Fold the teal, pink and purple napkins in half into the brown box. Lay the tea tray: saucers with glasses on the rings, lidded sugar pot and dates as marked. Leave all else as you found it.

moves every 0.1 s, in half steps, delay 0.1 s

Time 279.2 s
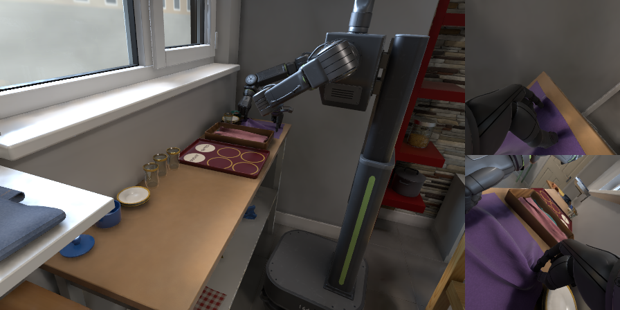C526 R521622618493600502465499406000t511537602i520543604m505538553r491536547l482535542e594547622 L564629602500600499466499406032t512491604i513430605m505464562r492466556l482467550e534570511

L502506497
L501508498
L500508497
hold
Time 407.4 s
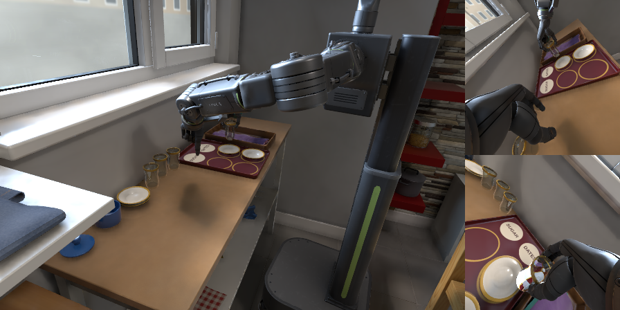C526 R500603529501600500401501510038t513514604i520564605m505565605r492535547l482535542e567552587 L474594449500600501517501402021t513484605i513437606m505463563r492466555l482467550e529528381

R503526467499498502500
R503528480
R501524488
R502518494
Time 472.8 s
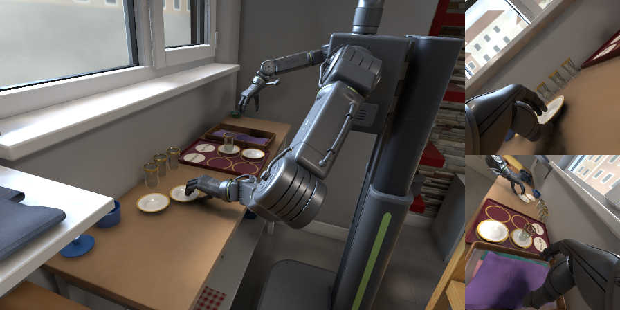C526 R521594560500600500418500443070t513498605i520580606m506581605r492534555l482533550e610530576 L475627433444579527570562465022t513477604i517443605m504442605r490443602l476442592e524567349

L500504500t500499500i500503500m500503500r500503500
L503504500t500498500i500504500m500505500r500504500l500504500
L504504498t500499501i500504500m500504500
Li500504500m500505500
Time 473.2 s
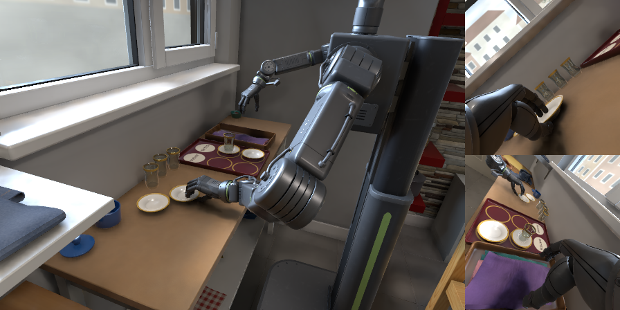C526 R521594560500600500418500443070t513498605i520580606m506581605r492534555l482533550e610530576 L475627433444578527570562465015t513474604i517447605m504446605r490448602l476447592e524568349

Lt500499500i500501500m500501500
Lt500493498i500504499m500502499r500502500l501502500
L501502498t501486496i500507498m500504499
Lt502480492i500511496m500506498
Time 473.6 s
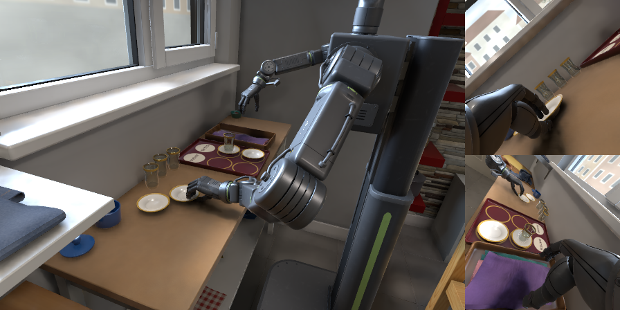C526 R521594560500600500418500443070t513498605i520580606m506581605r492534555l482533550e610530576 L475628433444579527570562465004t513467603i517452604m504449604r490450602l477449592e524568349

Lt502483492i500509496r500504500l500504500
L502500497i499511496m500504499r500504498l500504500
Lt501485493r500505498
Lr501505498l500502500
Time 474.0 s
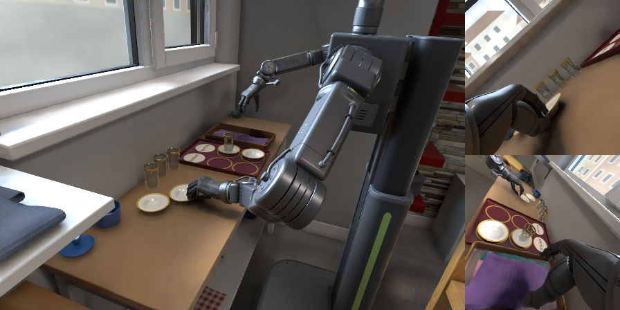C526 R521594560500600500418500443070t513498605i520580606m506581605r492534555l482533550e610530576 L475628433444578527570562465000t513465602i517453604m503452604r489451602l477453592e524568349

Lm500504498r501504499l500502500
L501500498500498497500t502485494i500509497
Lt501488495i500508497m500503499r500503499
Lt501489496i500507498
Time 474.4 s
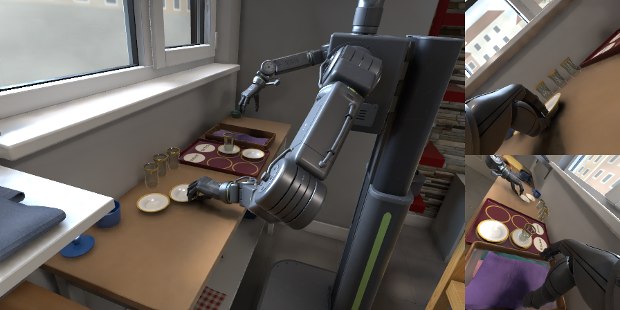C526 R521594560500600500418500443070t513498605i520580606m506581605r492534555l482533550e610530576 L475628433445579527571562465001t513466603i517453604m503452604r490452602l477454592e524568349

L501500498500500500500t501492497i500505498m500502500r500502499
Lt500494498i500504499m500501500
Lt500496499i500503499r500501500
Lt500497499i500502499m501500500
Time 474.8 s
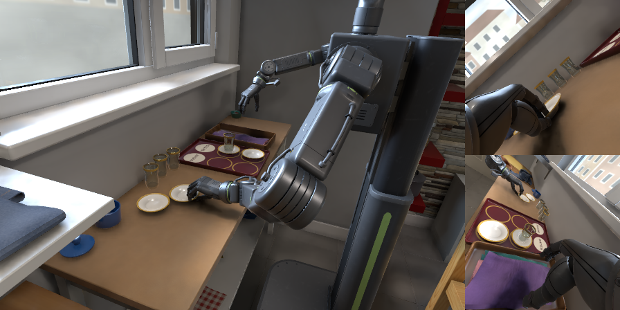C526 R521594560500600500418500443070t513498605i520580606m506581605r492534555l482533550e610530576 L475628433445579527571562465002t513467603i517453605m503452605r490451602l477454592e524568349

Lt501490496i500505498m500501499
Lt502482492i500509496m500503498r500503499
Lt502481491i500510496m500504498
Lr500504498
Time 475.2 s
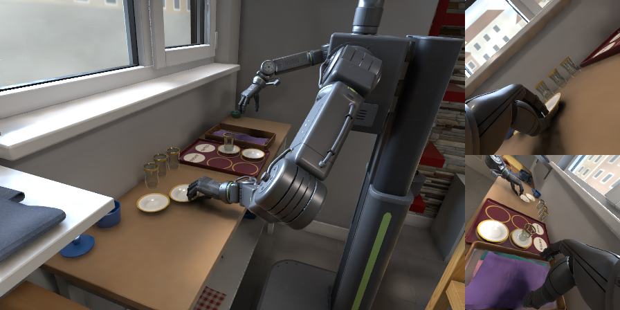C526 R521594560500600500418500443070t513498605i520580606m506581605r492534555l482533550e610530576 L475628433444579527571562465000t513466603i518453604m503452604r490452602l477454592e524568349

hold
Li499511496
hold
hold
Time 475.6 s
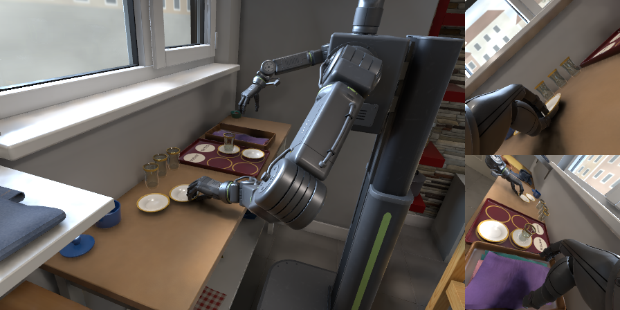C526 R521594560500600500418500443070t513498605i520580606m506581605r492534555l482533550e610530576 L475628433444579527570562465000t513466603i518454605m503452604r489451602l477454592e524568349

L501498498
L501496498
L501492498
L501490498
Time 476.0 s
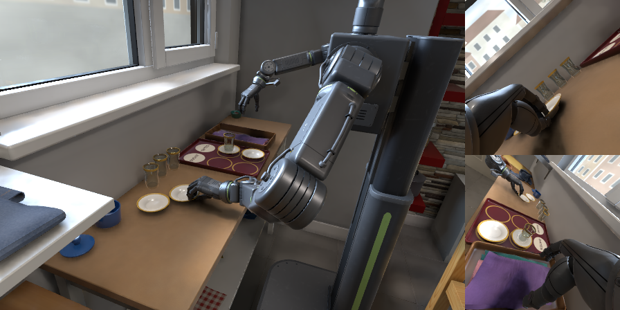C526 R521594560500600500418500443070t513498605i520580606m506581605r492534555l482533550e610530576 L475627433445579527571562465000t513466603i518454605m503453604r489452602l477454592e524568349

L501488498501500498500
L501486498
L501488498t502482492i499512495m500505499r501502499l500501500
L501490498
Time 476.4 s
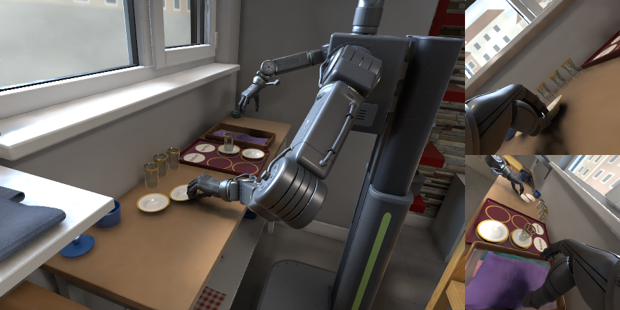C526 R521594560500600500418500443070t513498605i520580606m506581605r492534555l482533550e610530576 L475625433445579527571561465000t513465603i518454605m503453605r490452602l477455592e524567348

hold
hold
hold
hold
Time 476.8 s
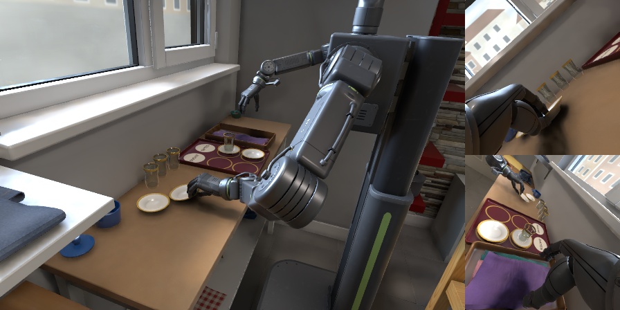C526 R521594560500600500418500443070t513498605i520580606m506581605r492534555l482533550e610530576 L475625433445579527571561466000t513465603i517453605m503453605r490453601l477455592e524566348

L501498498
L501496498502500504500
L503494500502500507500
L504494498505500509500t501482492i499513494m501505497r500501500
L504492498504500511500
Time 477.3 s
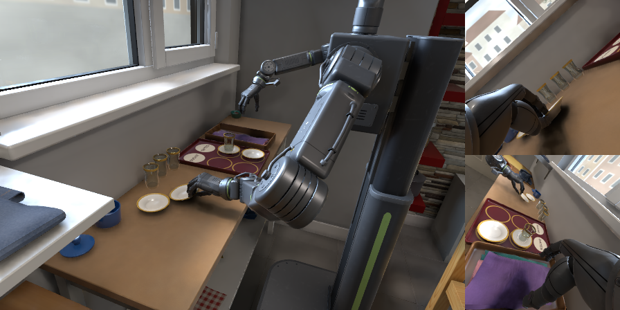C526 R521594560500600500418500443070t513498605i520580606m506581605r492534555l482533550e610530576 L475624433443577528569564466000t513464603i517453605m503453605r490453601l477455592e524567348

L504492498506500512500
L501492498506500512500
L501492498506500512500
L501494498504500511500
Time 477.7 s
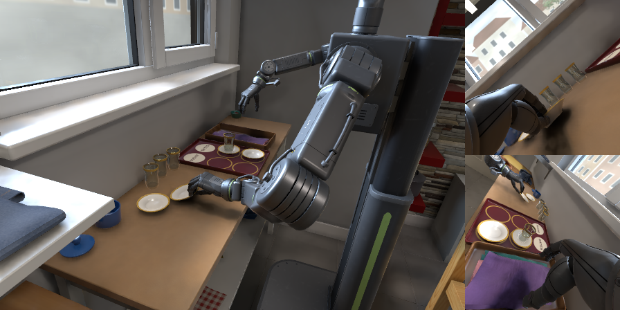C526 R521594560500600500418500443070t513498605i520580606m506581605r492534555l482533550e610530576 L475623433438573530565569468000t513464603i516453605m504453605r490453602l477455592e525568348

L503494500504500508500
L503496500
Li501515494m500506497l500501500
hold
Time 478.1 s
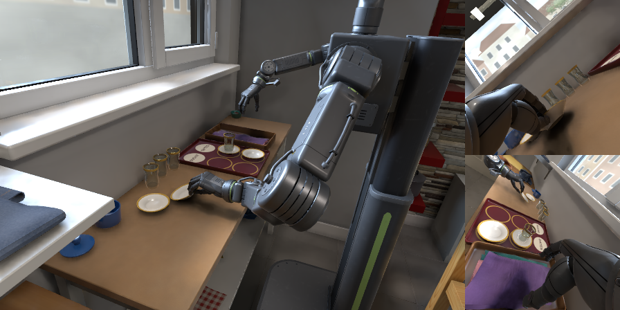C526 R521594560500600500418500443070t513498605i520580606m506581605r492534555l482533550e610530576 L475622433436570531563571469000t513463603i516453605m504453605r490453602l477455592e525568348

hold
hold
L501500498t502474485i496518490m500509495r500503499
Lt503471483i496519490m500510495
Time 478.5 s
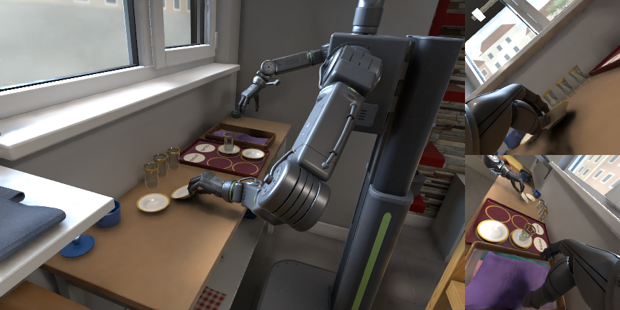C526 R521594560500600500418500443070t513498605i520580606m506581605r492534555l482533550e610530576 L475622433436570532563572469000t514464603i520454605m504453605r490452602l477456592e525568348

Lt503471482i496521489l500501500
Lm501510495r500503499
L501498498500500503500
L501496498502500504500t503472483i498522488
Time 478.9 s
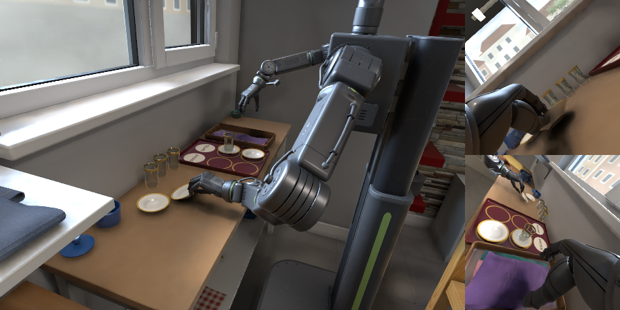C526 R521594560500600500418500443070t513498605i520580606m506581605r492534555l482533550e610530576 L475622433436570532563572469000t514463602i518453605m504453605r490453602l477457592e526568348

L501494498504500505500m500511494
L501490498504500508500
L500488500504500508500
L498488499504500508500
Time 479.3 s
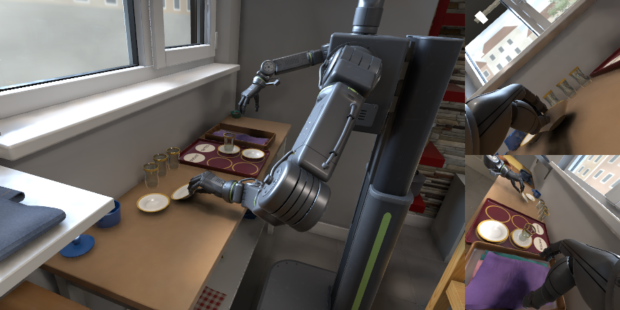C526 R521594560500600500418500443070t513498605i520580606m506581605r492534555l482533550e610530576 L475622433434567533560574470000t513463602i518453605m502454605r490454602l477457592e526569348

L498488499505500509500
L498488499505500509500
L501490498505500509500
L501492498
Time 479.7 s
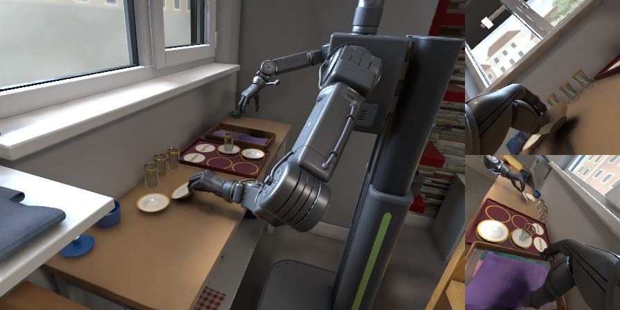C526 R521594560500600500418500443070t513498605i520580606m506581605r492534555l482533550e610530576 L474619433430563534557578472000t514463602i518453605m502454604r490454602l477457592e526569349

Lt503473483i498523487r500502500
L501496498500500503500
hold
hold
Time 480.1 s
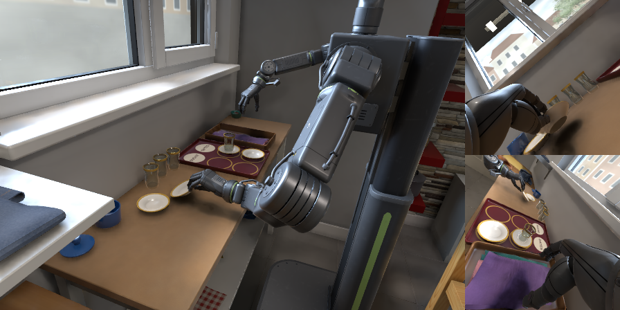C526 R521594560500600500418500443070t513498605i520580606m506581605r492534555l482533550e610530576 L474619433429562535555579473000t514463602i518453605m502454604r489454602l477457592e526569349

hold
L505496504t502473484i498524487m502511494r501503499e492498504
L507494511500502500500
L512490520500504500500
L515488529500508500500
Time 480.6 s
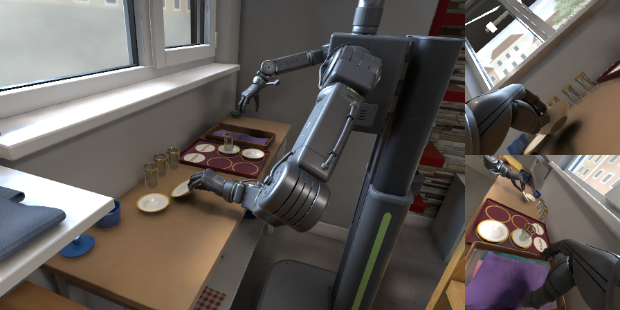C526 R521594560500600500418500443070t513498605i520580606m506581605r492534555l482533550e610530576 L475618434429561535555579472000t514463602i518453605m502454605r490454602l477457592e525569349

L522486540500510500500
L523484548502512501500
L525486555502512501500
L526490558502512501500
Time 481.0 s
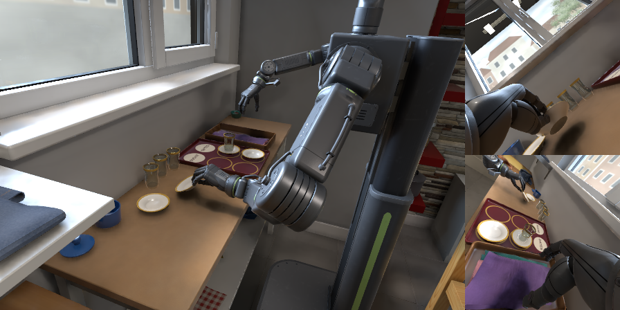C526 R521594560500600500418500443070t513498605i520580606m506581605r492534555l482533550e610530576 L478617440431561538554579470000t514463602i517453605m502454605r490454602l477457592e525571351

L526492561500512500500
L526494561500512500500t501474484i499524486m502511493r500502500
L526494561500512500500
L526494561500512500500
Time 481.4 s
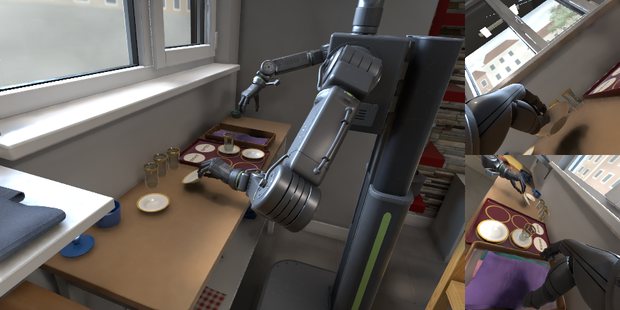C526 R521594560500600500418500443070t513498605i520580606m506581605r492534555l482533550e610530576 L482616450434561543552579467000t513463602i517453605m502455604r490455602l477457592e524575355

L526494561500512500500e490524535
L526494561500512500500e489522537
L526494561500510500500e488522539
L526494561500510500500
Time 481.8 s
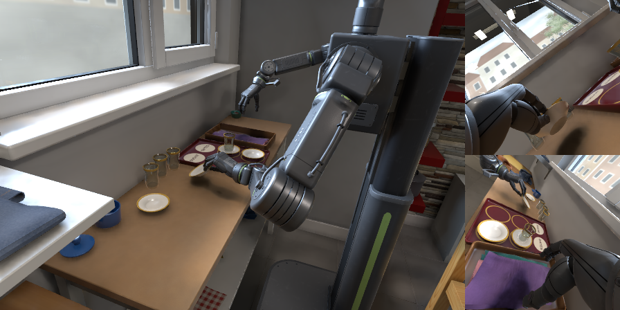C526 R521594560500600500418500443070t513498605i520580606m506581605r492534555l482533550e610530576 L485615460436561546549579463000t513463602i517453605m501455604r490455603l477457592e523579361

L525496560500510500500
L525498560500510500500
L525498562502510501500t501474485i499525486m503512493r500503499
L525498562502510501500
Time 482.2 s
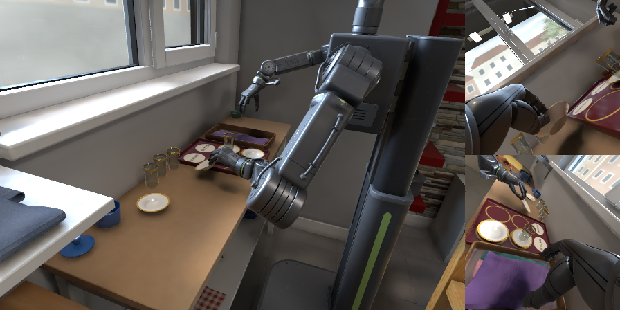C526 R521594560500600500418500443070t513498605i520580606m506581605r492534555l482533550e610530576 L490615470439562550547579461000t513463602i517453605m501455604r489455603l477457592e522583367

L525498562500510500500
L525498560500510500500
L525498560500510500500e493518548
L523498558500510500500e493516548
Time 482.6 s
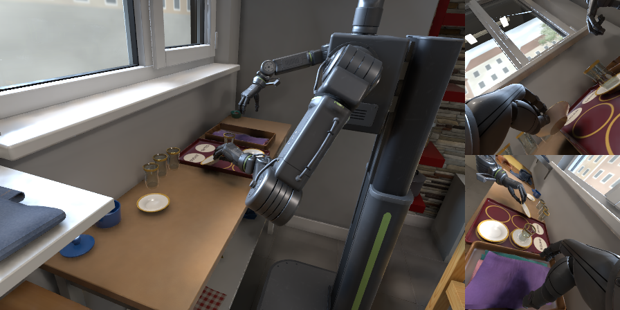C526 R521594561500600500418500443070t513498605i520580606m506581605r492534555l482533550e610530576 L493615479441561553545579459000t513463603i518454605m502455604r489455603l477457592e522586374

L522502553501508498500e494514546
L518504545501506498500
L514510534
L510512523500504500500
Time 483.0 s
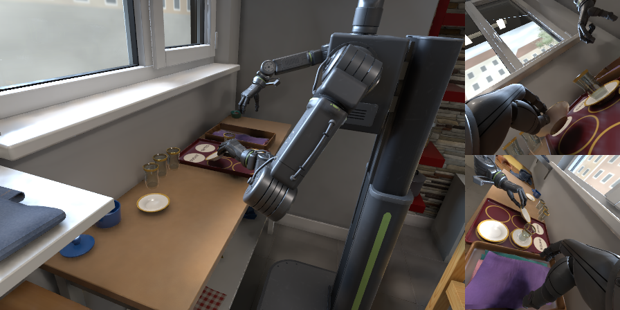C526 R521594561500600500418500443070t513498605i520580606m506581605r492534555l482533550e610530576 L496615488444562555544579457000t513463603i518454605m502455604r489455603l477457592e522588381

L507516513
L504516508
L502514504
L502510501
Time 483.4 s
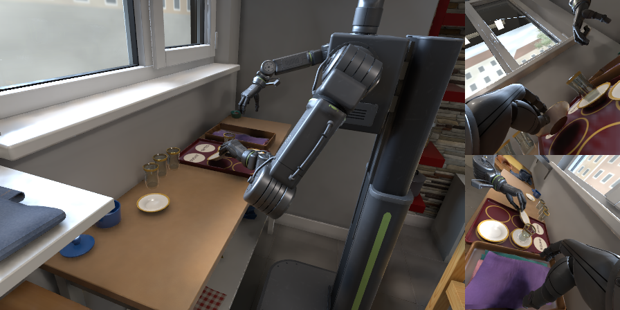C526 R521594560500600500418500443070t513498605i520580606m506581605r492534555l482533550e610530576 L497618490444562556544579456000t513463603i518454605m502455604r489455603l477457592e522590383

Lt500474485i498525485
hold
hold
hold
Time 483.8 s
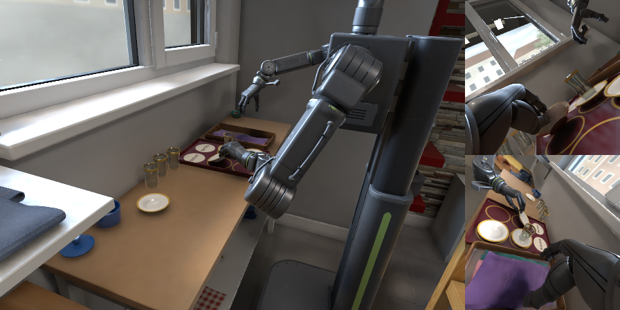C526 R521594560500600500418500443070t513498605i520580606m506581605r492534555l482533550e610530576 L497619491444562556543579456000t513463603i518454605m502455604r489455603l477457592e522590383

L501500498
L501502498
L501506498498500499500
L502508497
L502510497497500498500
L502510497
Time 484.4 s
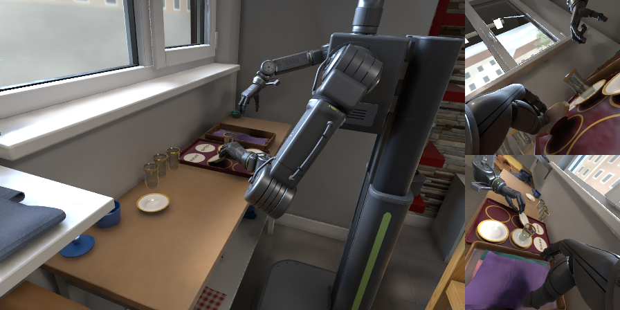C526 R521594561500600500418500443070t513498605i520580606m506581605r492534555l482533550e610530576 L497620491445563555544578456000t513463603i518454605m502455604r489455603l477457592e523590383

L501508498498500496500
L500506497
L500504497
hold
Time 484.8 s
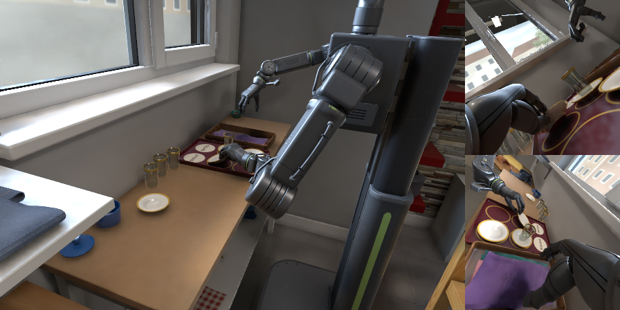C526 R521594561500600500418500443070t513498605i520580606m506581605r492534555l482533550e610530576 L497621491446564555545577455000t513464603i518454605m502455604r489455603l477457592e523590383

hold
L501500498
hold
hold
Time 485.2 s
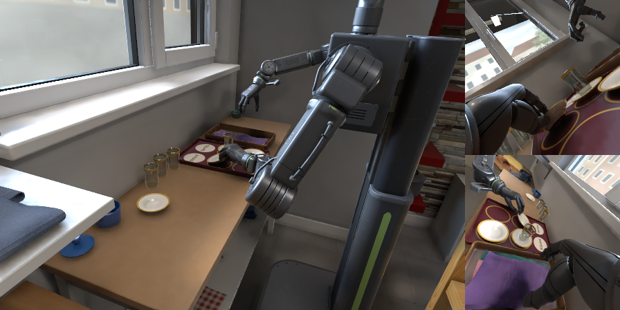C526 R521594560500600500418500443070t513498605i520580606m506581605r492534555l482533550e610530576 L497621490446564555545577455000t513464603i518454605m502455604r489455603l477457592e523590383

Lt497479489i499521488m502510494r500502500
L501500498498500499500t496484493i499518491m502508496r500501500
L501502498495500496500t497487495i499515493m503506497
L501504498494500495500t498488495i500513494m503505497
L502506497492500494500t499488495i499511495m501503498
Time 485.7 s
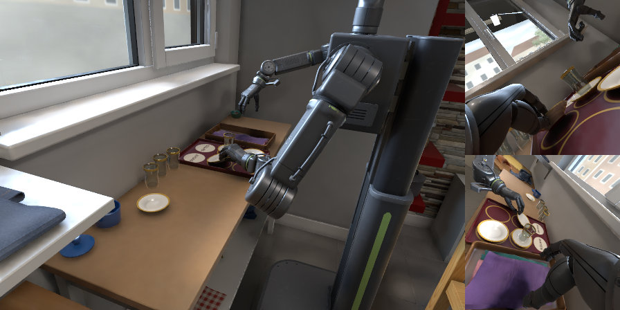C526 R521594561500600500418500443070t513498605i520580606m506581605r492534555l482533550e610530576 L497622491447566553546575453000t511467604i519456604m504455604r489454603l477457592e523590384

L502506497492500491500t499489495i498509496m500501499
L502506497492500491500t500489496i499508497
L502506497492500491500t500490497i500507497
L502506497492500491500m500501500
